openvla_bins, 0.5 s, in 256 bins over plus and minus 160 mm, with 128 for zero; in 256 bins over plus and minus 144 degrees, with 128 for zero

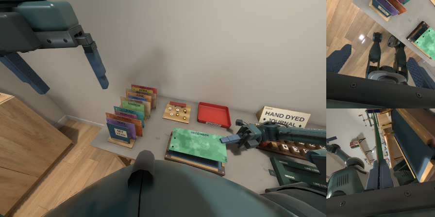R 245 133 444, -98 18 -5, 9 70 71, 1. L -184 -50 222, 0 69 73, 99 -10 10, 110. Base. Head -8 47. Camera 527, 0 -69 -73

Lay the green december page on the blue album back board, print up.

128 135 137 128 128 128 1 128 128 128 128 128 128 255 128 128 128 128 128
